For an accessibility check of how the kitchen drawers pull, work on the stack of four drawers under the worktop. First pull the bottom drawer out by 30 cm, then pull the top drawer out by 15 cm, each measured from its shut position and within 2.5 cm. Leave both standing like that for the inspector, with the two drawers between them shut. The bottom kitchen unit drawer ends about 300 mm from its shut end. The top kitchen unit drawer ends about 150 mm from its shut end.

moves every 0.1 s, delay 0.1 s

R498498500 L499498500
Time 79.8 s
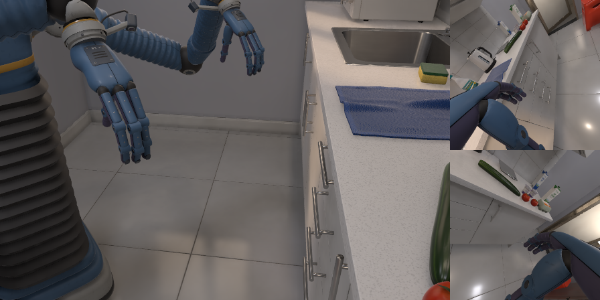C530 R456578390500600500559500419116t515473639i523611642m506611642r489611637e324546373 L507590524500600500441500581116t515527639i523389642m506389642r489389637e461617629

L499500498500499499500t500497501i500504500m500504500r500504500
L500504495t500494502i500507500m500507500r500507500
L501513489500497497500t500491502i500510500m500510500r500510500
L504523482499494496500t500490501i500510500m500510500r500510500
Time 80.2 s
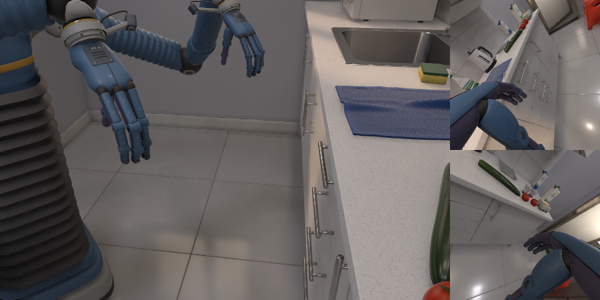C530 R456578390500600500559500419116t515473639i523611642m506611642r489611637e324546373 L508592523501600500440500580113t515522640i523395642m506395642r489394637e461618629

L505531476499492494500t500491503i500511500m500511500r500511500
L506537471499491492500t500491501i500510500m500511500r500510500
L507541469498490491500t500489500i500511500m500511500r500511500
L507544469498490491500t500488500i500510500m500510500r500510500
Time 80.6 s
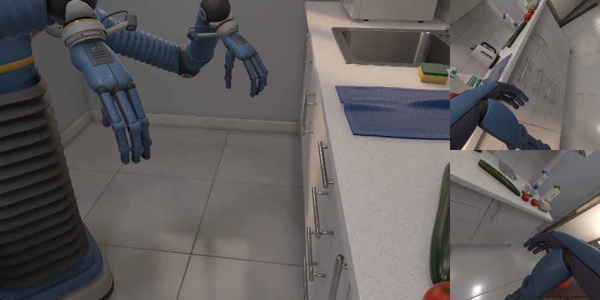C530 R456578390500600500559500419116t515473639i523611642m506611642r489611637e324545373 L511607512510600500431507572086t515509643i523409642m506409642r490408637e460621629

L507544470497491491500t500496499i500511500m500510500r500511500
L507544470497491491500t500499497i500511500m500511500r500511500
L507545471497491491500t500496498i500511500m500511500r500511500
L507546472497491491500t500493501i500510500m500511500r500510500
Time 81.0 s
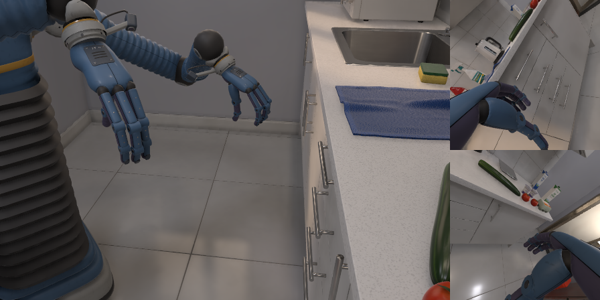C530 R456578390500600500559500419116t515473639i523611642m506611642r489611637e324545373 L515626499522598499423518562066t515504642i523423642m506423642r490422637e458628624

L507546473496492491500t500490501m500506500
L506546473496492490500t500490501i500505500m500505500r500505500
L506547473496492490500t500489501i500504500m500504500r500504500
L507547474496492490500t500495500
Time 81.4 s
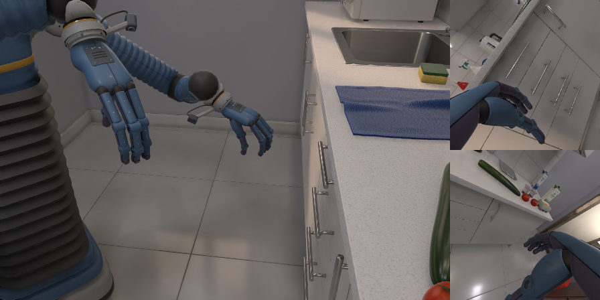C530 R456578390500600500559500419116t515473639i523611642m506611642r489611637e324545373 L519645488534594497420531551044t515491644i523432642m506432642r490431637e452641616

L507548475495493490500t500495500
L507548475495493490500t500498500i500501500e473535473
R499498501 L507548476495494490500t500494501i500504499m500502499
L508548476495494490500t499498500i500501500m501500500
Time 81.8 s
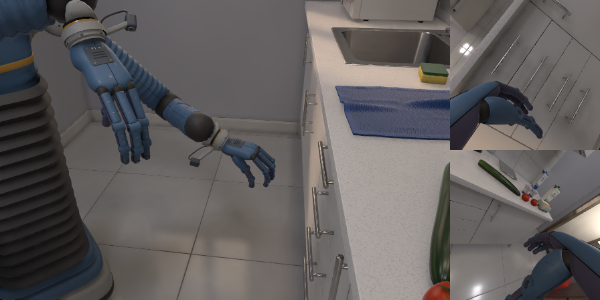C530 R456578390500600500559500419116t515473639i523611642m506611642r489611637e324545373 L523666477547588496420545540035t515484644i523435642m506434642r490433637e441657604

L508549477495494490500i500499500m501500500e470530468
L508549477495494490500m500499501e472527467
L509549478495495490500e473524466
L509550478494495491500e474522464
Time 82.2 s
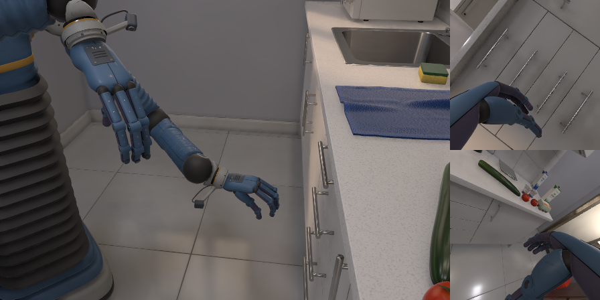C530 R456578390500600500559500419116t515473639i523611642m506611642r489611637e324545373 L528686467559581494424558529033t515483644i523435642m506434642r490433637e430669592

L509549479494495491500e478519463
L509549479494496491500e481515462
L509549479494497491500e487511461
L510548479494497491500e493507460
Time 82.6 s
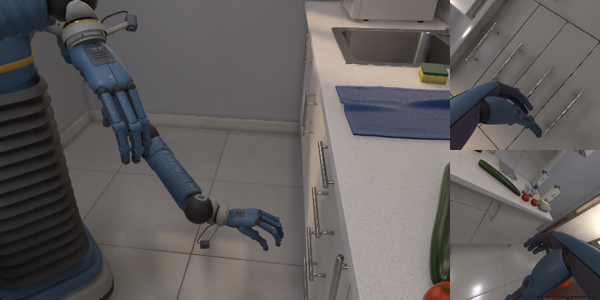C530 R456578390500600500559500419116t515473639i523611642m506611642r489611637e324545373 L532707458569572492430569520033t515483644i523434642m506434643r490433637e420677577

L510545481494497491500e500503461
L508540483494498492500
L507529488496499494500
L504518492497499497500
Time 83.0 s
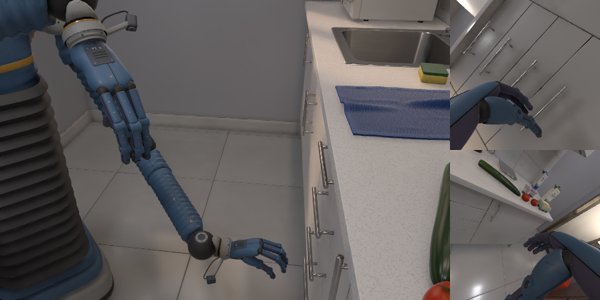C530 R456578390500600500559500419116t515473639i523611642m506611642r489611637e324545373 L537726450577562489439578511033t515483644i523434642m506434643r490433637e419679562

L502507496
hold
L500498500500500499500
hold
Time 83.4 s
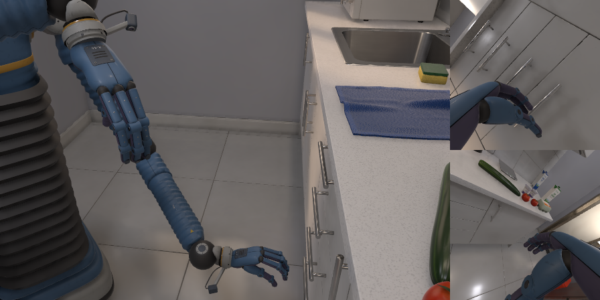C530 R456578390500600500559500419116t515473639i523611642m506611642r489611637e324545373 L538730448579561488440579509033t515483644i523434642m506434643r490433637e420678557

hold
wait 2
L499496501
hold
hold
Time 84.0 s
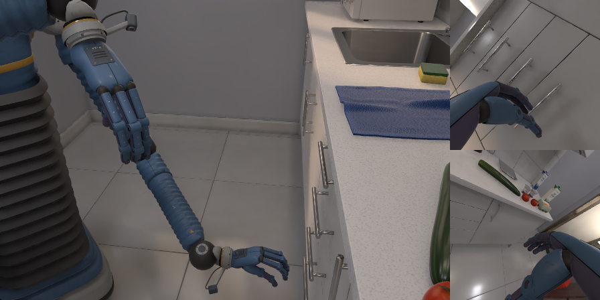C530 R456578390500600500559500419116t515473639i523611642m506611642r489611637e324545373 L538729448579560488440580509033t515483644i523434642m506434643r490433637e420678557

L499497500
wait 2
L505497499
L513497498
L524496497500500501500
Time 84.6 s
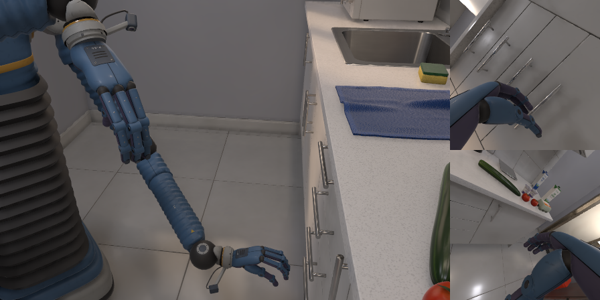C530 R456578390500600500559500419116t515473639i523611642m506611642r489611637e324545373 L539729448579560488441580509033t515483644i523434642m506434643r490433637e420678557

L532497496
L537499495
L535502495
L525508496
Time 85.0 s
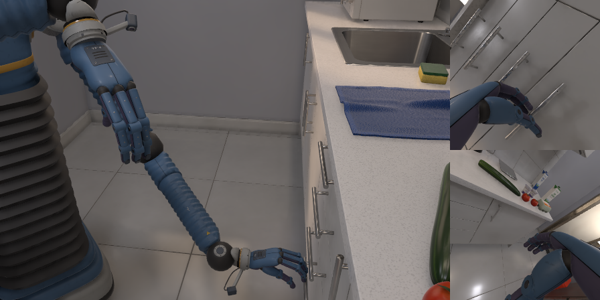C530 R456578390500600500559500419116t515473639i523611642m506611642r489611637e324545373 L553730446578561488440579509033t515483644i523434642m506434643r490433637e428674550

R498498500 L513513498
L504515500
L500513500
L495507501
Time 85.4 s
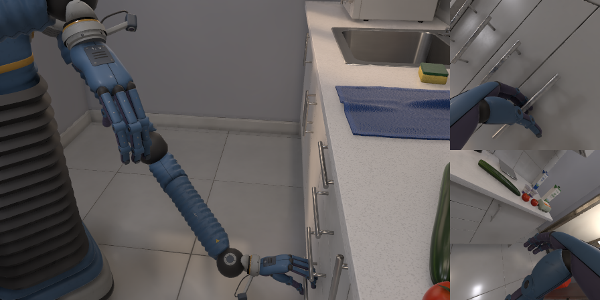C530 R456578390500600500559500419116t515473639i523611642m506611642r489611637e324545373 L559736445578561488440579509033t515483644i523434642m506434643r490433637e433669542

L491501501
L486497502
L480497502
L472498504i500502500
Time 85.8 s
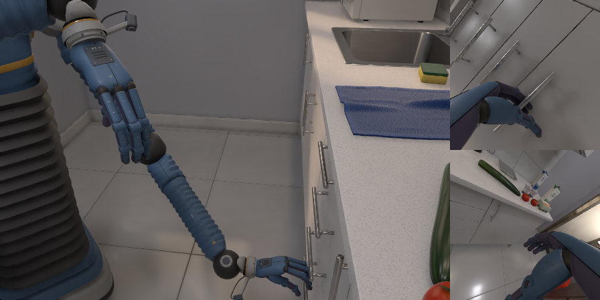C530 R456578390500600500559500419116t515473639i523611642m506611642r489611637e324545373 L555737446578561488439579509035t515483644i523431643m506434643r490431638e432670543

L463497505i499506499r500506498
L450496506i499510498m500502499r500509497
L445497507i499511498r500509497
R499498500 L447498507r500507497
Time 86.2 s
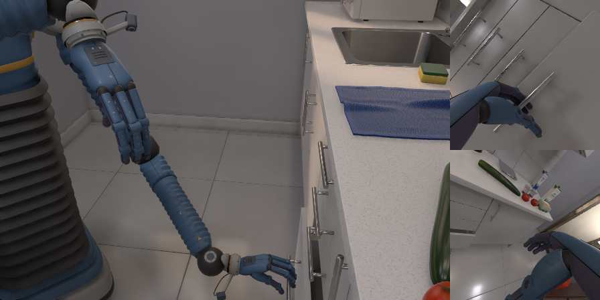C530 R456578390500600500559500419116t515473639i523611642m506611642r489611637e324545373 L540737448577562488439578509034t515483644i523433642m506435642r489433638e424676552

L448499507i500506499
R500499500 L448500507
L448500507i500503499r500502499
L448499507r500502500
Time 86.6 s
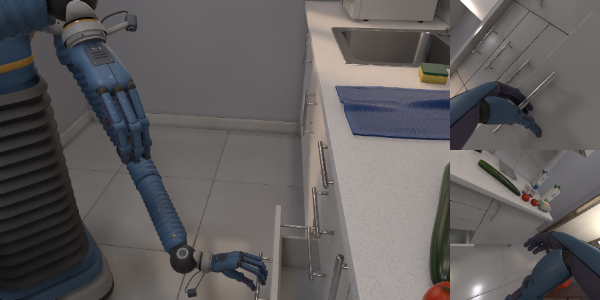C530 R456578390500600500559500419116t515473639i523611642m506611642r489611637e324545373 L520737451578562488439579509032t515483644i523436642m506435642r489436636e411682562

L448499507i499503499r500501500
L447499507i499503499
L448499507i499503499
L451499507r501501500
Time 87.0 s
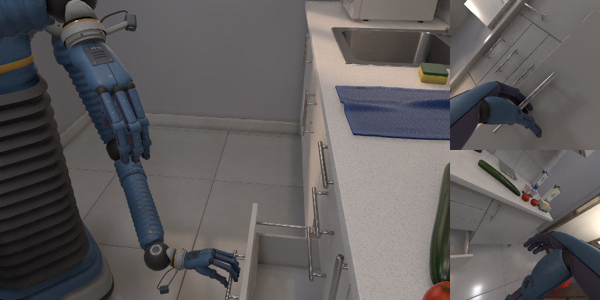C530 R456578390500600500559500419116t515473639i523611642m506611642r489611637e324545373 L499737454578561488439579509032t515483644i523436642m506435642r489435637e399685571

L456499506i500502500
L467499504
L479499503i500502500
L490498502i500501500r500499500
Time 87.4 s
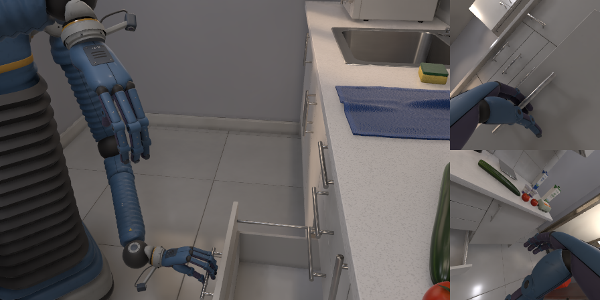C530 R456578390500600500559500419116t515473639i523611642m506611642r489611637e324545373 L484737456578561488439579509032t515483644i523436642m506435642r490435637e389687576

L496498501
Lr499499500
Li500501500
L499498500
L501496500
L503492499
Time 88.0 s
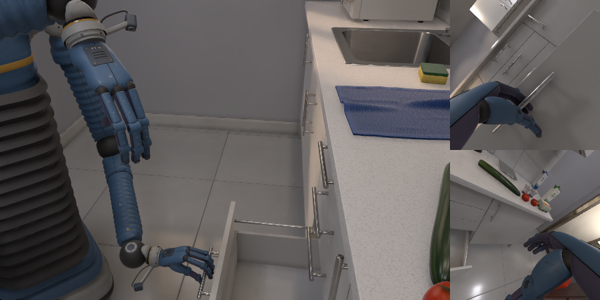C530 R456578390500600500559500419116t515473639i523611642m506611642r489611637e324545373 L482737456578561488439579509033t515483644i523435642m506435642r489434637e387687577

L503484499i500501499
L499475500i500499500
L492468502
R499498501 L484464503
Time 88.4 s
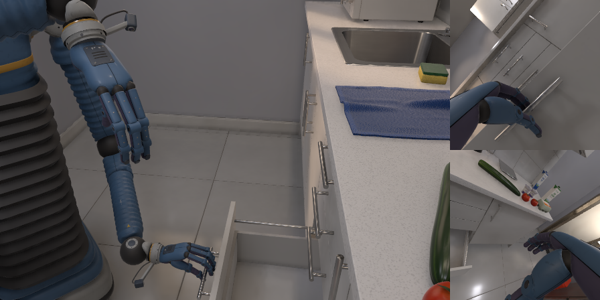C530 R456578390500600500559500419116t515473639i523611642m506611642r489611637e324545373 L483732456578561488439579509032t515483644i523436642m506435642r489434637e387687578

L486458502500500499500i500499500
L497452500500499498500e501499505
L510449498499499497500
L522451496499500497500
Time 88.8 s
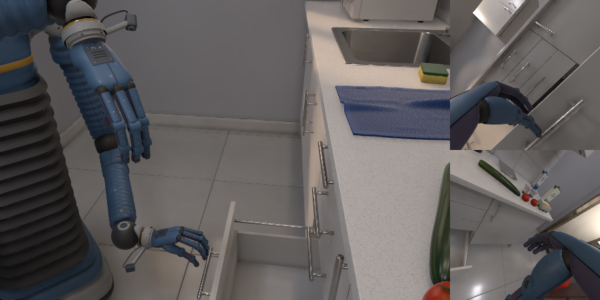C530 R456578390500600500559500419116t515473639i523611642m506611642r489611637e324545373 L479715457579561488440580509033t515483644i523435642m506435642r489434637e384687583

L529454496500500496500
R498498500 L532455495500500495500
L533455494499500495500
L534456495499500496500e528495490
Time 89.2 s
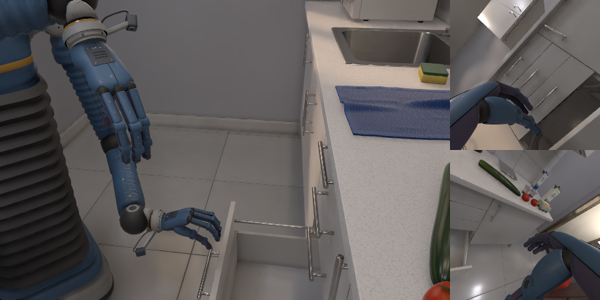C530 R456578390500600500559500419116t515473639i523611642m506611642r489611637e324545373 L490696455582556488444583508033t515483644i523435642m506435642r489434637e392686580

L534456495499500496500e530494490
L533455495499500496500e528493489
L531455495499500495500e526493487
L530453495499500495500e526493487
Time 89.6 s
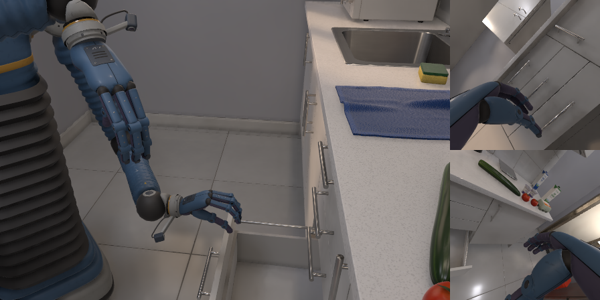C530 R456578390500600500559500419116t515473639i523611642m506611642r489611637e324545373 L505678453585552488449586507033t515483644i523435642m506435642r489434637e403684576

L529454496500500496500e527492487
L529452495500500496500e528491487
L528451495499500496500e527490486
L528452496499500496500e526490486
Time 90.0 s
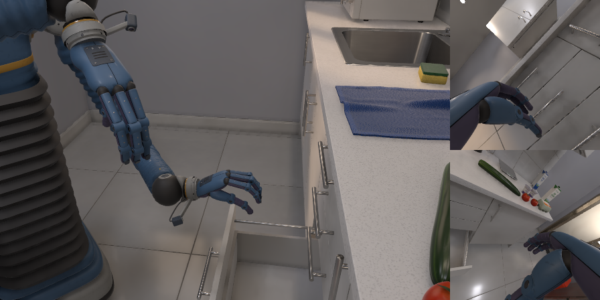C530 R456578390500600500559500419116t515473639i523611642m506611642r489611637e324545373 L518659450588547488454589507033t515483644i523435642m506435642r489434637e414680571

L528452497e527488486
L527452496500500497500e528487485
L525453496499500496500e526487486
L522460497
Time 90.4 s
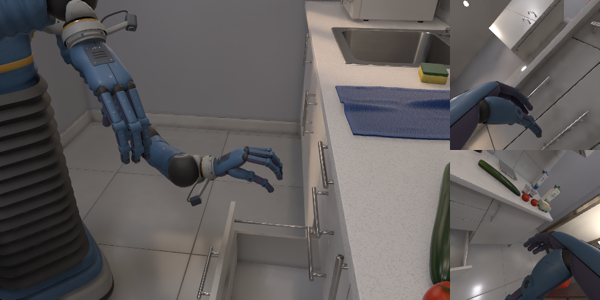C530 R456578390500600500559500419116t515473639i523611642m506611642r489611637e324545373 L530640449590543487458590506033t515483644i523435642m506435642r489434637e425675566

L517468498500500498500
L511478499
L506487500
L502493500499501499500
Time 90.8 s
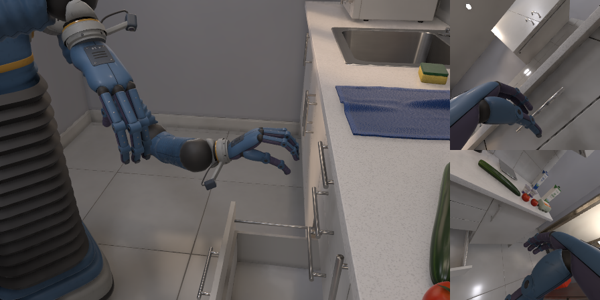C530 R456578390500600500559500419116t515473639i523611642m506611642r489611637e324545373 L538627447591540487460592506033t515483644i523435642m506435642r489434637e432671561

hold
hold
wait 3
L498498500
hold
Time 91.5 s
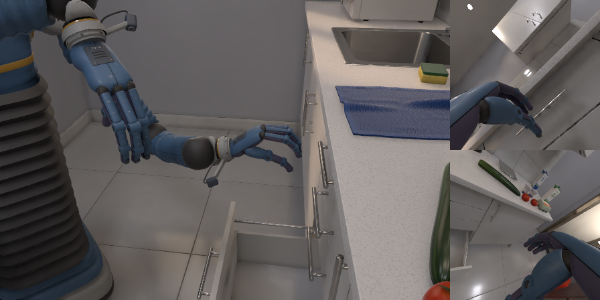C530 R456578390500600500559500419116t515473639i523611642m506611642r489611637e324545373 L539626447591539486461592505033t515483644i523435642m506435642r489434637e433671561

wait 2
L503497499
L510497499
L521497498501499500500
L530497496e517489490
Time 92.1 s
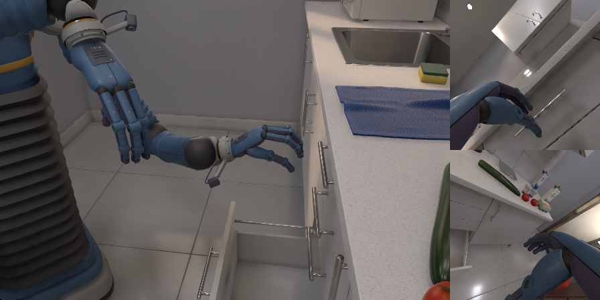C530 R456578390500600500559500419116t515473639i523611642m506611642r489611637e324545373 L541625447591539486461592505033t515483644i523435642m506435642r489434637e434670561

L535497495e520487489
L535500495
L527506497
L516512498
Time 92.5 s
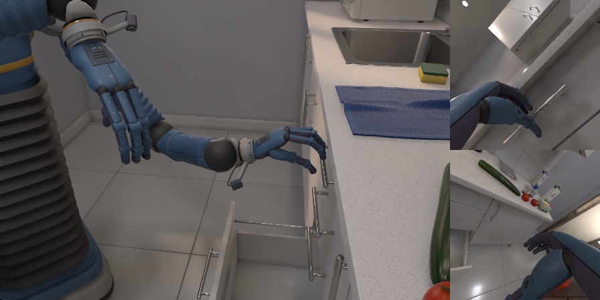C530 R456578390500600500559500419116t515473639i523611642m506611642r489611637e324545373 L555626445591539488461592506033t515483644i523435642m506435642r489434637e441666556

L506515499
L501514500
L499510500
L496504501
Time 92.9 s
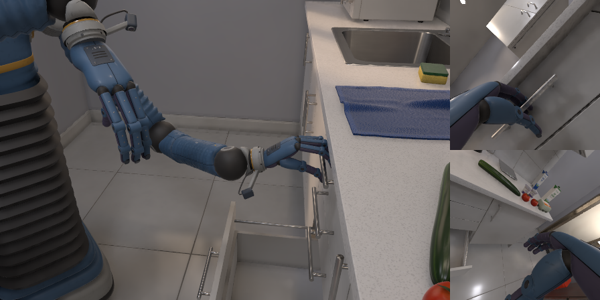C530 R456578390500600500559500419116t515473639i523611642m506611642r489611637e324545373 L559632444591539487461592506033t515483644i523435642m506435642r489434637e441666556

L490499502
L483497502
L478497502e493505506
L471497503i500504499r501502499
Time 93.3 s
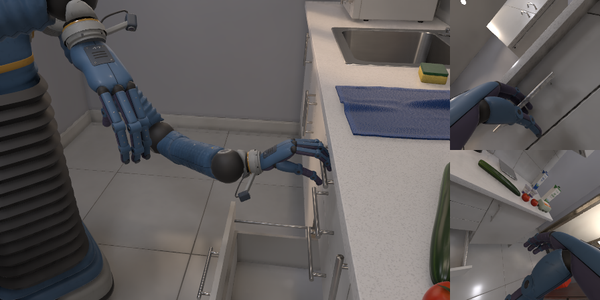C530 R456578390500600500559500419116t515473639i523611642m506611642r489611637e324545373 L557634445591540487461592506035t515483644i523431643m506435642r489432638e439667557

L459496505i499508499r501506498
L450496506i499509498r501507497
R498497500 L448497506i499509498r500506497
L451498506e477513512
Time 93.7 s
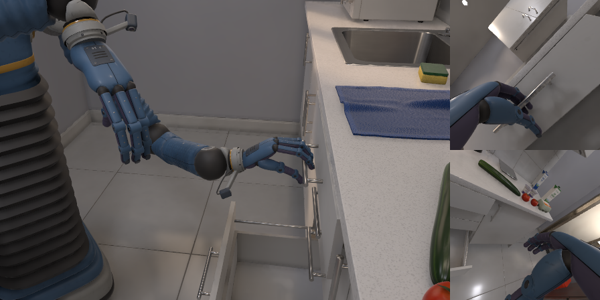C530 R456578390500600500559500419116t515473639i523611642m506611642r489611637e324545373 L544634447590541487460591506034t515483644i523432643m506435642r490433638e433671561

L455499506i500505499r500503499e479511512
R500499501 L460500505e481510509
L469500503
L479499502
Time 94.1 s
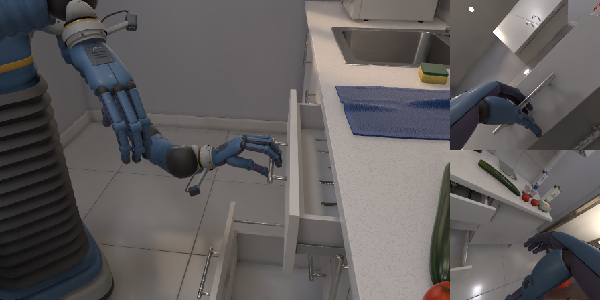C530 R456578390500600500559500419116t515473639i523611642m506611642r489611637e324545373 L526633449591540487461592506033t515483644i523435642m506435642r490434637e425676566

R498498499 L489499501i500503500
Lr500501500
hold
hold
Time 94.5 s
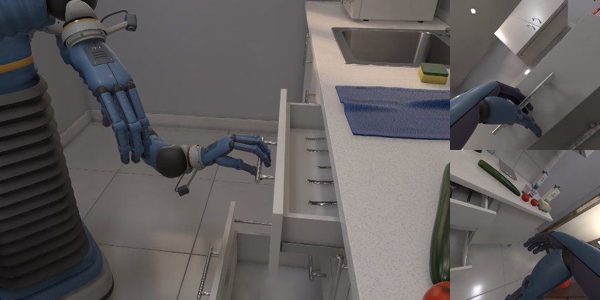C530 R456578390500600500559500419116t515473639i523611642m506611642r489611637e324545373 L521633450591540487461592506033t515483644i523435642m506435642r490435637e422677567

L499493500t500503500i499499499m500497500r500498500
L500487500t500507500i499495499m500493500r500493500
L497478500t500510499i500489500m500490500r500488500
L491474501t500511499i500487501m500489500r500488500
L477478503t500511498i500488500m500489500r500489500e497501500
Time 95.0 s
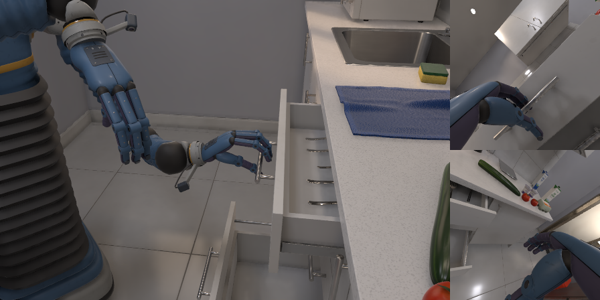C530 R456578390500600500559500419116t515473639i523611642m506611642r489611637e324545373 L521629450591539487461592506045t515489644i523430642m506428642r490428637e423677566

L465486505t500511498i500489500m500489500r500490500
L458491506t500511498i500489500m500490500r500490500
L457493506t500512499i500489500m500490500r500489500
L458494506t500511501i500489500m500490500r500489500e481508505
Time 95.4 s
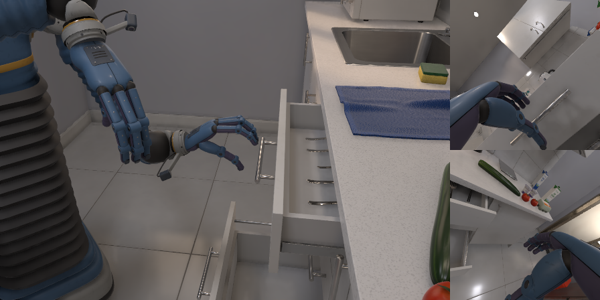C530 R456578390500600500559500419116t515473639i523611642m506611642r489611637e324545373 L509623452591540487461592506073t515502642i523414642m506414642r490413637e419678567

L461494506t501510500i500490500m500489500r500489500e483507505
L470495504t500513498i500490500m500489500r500490500
L481496503t500512497i500490500m500489500r500490500
L491497501t500511497i500489500m500489500r500490500
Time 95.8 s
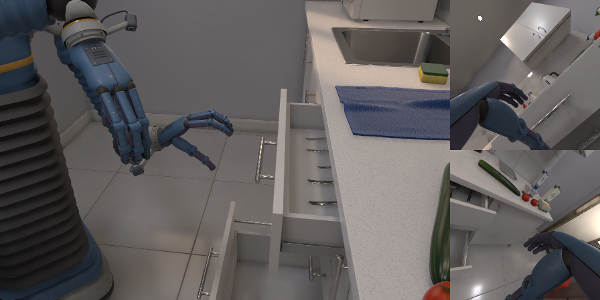C530 R456578390500600500559500419116t515473639i523611642m506611642r489611637e324545373 L493621454591539487461592506101t515516642i523400642m506400642r489399637e411681569

Lr500492500
Lr500496500
hold
hold
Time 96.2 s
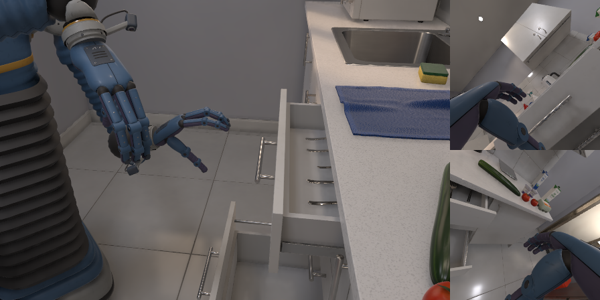C530 R456578390500600500559500419116t515473639i523611642m506611642r489611637e324545373 L491621454591539487461592506116t515527639i523390642m506389642r489389637e410682569

hold
hold
hold
hold
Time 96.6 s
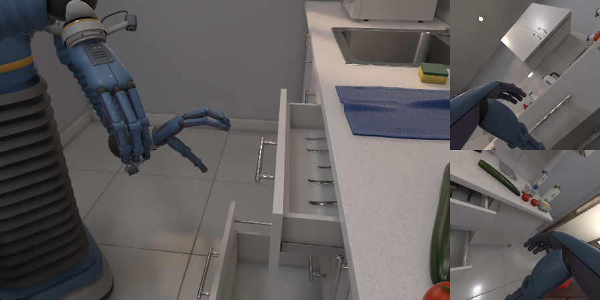C530 R456578390500600500559500419116t515473639i523611642m506611642r489611637e324545373 L491621454591539487461592506116t515527639i523389642m506389642r489389637e410682569

hold
hold
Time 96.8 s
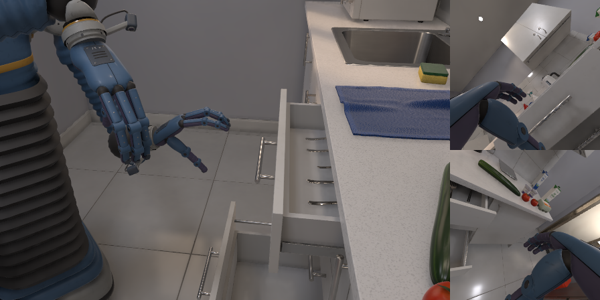C530 R456578390500600500559500419116t515473639i523611642m506611642r489611637e324545373 L491621454591539487461592506116t515527639i523389642m506389642r489389637e410682569

hold
hold
hold
hold
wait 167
done
